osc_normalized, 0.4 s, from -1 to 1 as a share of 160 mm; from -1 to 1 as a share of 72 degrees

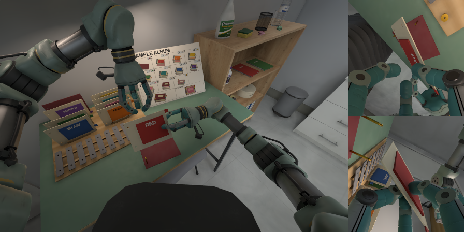R 449 62 137, -45 89 -4, 5 7 100, 0, tips 0 -7 146, 10 6 147, -6 2 145. L 436 142 244, -23 -12 -97, 86 45 -26, 19, tips 0 17 147, 15 -9 146, -15 -9 147. Base. Camera 107 5 560, 68 4 -73, 5 -100 0

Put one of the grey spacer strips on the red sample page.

[0.008, -0.123, -0.121, -0.204, 0.289, -0.033, 0.74, 0.000, 0.000, 0.000, 0.000, 0.000, 0.000, 0.000, 0.000, 0.000, 0.025, 0.038, -0.089, 0.027, 0.016, 0.112, 0.38, 0.000, 0.085, 0.000, 0.069, -0.038, 0.001, -0.067, -0.038, 0.004, 0.000, 0.000, 0.000]
